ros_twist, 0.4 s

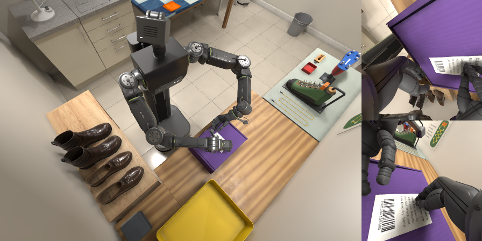R 583 109 127, -10 19 -98, 54 83 11, 0, tips 13 35 104, 18 43 106, 3 40 104, -11 42 101, -24 44 92. L 489 112 172, 25 -94 -24, 63 -3 77, 21, tips 13 -23 104, 18 -56 105, 3 -56 105, -10 -55 102, -23 -57 92. Base. Camera 671 -294 1086, -35 25 -90, 56 83 2

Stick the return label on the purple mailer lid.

right_twist: {linear: {x: 0.000, y: 0.000, z: 0.000}, angular: {x: 0.00, y: 0.00, z: 0.00}}
right_gripper: {position: 0.000}
right_thumb: {thumb_x: 0.000, thumb_y: 0.000, thumb_z: 0.000}
right_index: {index_x: 0.000, index_y: 0.000, index_z: 0.000}
right_middle: {middle_x: 0.000, middle_y: 0.000, middle_z: 0.000}
right_ring: {ring_x: 0.000, ring_y: 0.000, ring_z: 0.000}
right_little: {little_x: 0.000, little_y: 0.000, little_z: 0.000}
left_twist: {linear: {x: 0.064, y: 0.170, z: 0.028}, angular: {x: 0.03, y: -0.20, z: 0.01}}
left_gripper: {position: 0.021}
left_thumb: {thumb_x: 0.000, thumb_y: 0.000, thumb_z: 0.000}
left_index: {index_x: 0.000, index_y: 0.000, index_z: 0.000}
left_middle: {middle_x: 0.000, middle_y: 0.000, middle_z: 0.000}
left_ring: {ring_x: 0.000, ring_y: 0.000, ring_z: 0.000}
left_little: {little_x: 0.000, little_y: 0.000, little_z: 0.000}
cmd_vel: {linear: {x: 0.000, y: 0.000}, angular: {z: 0.000}}
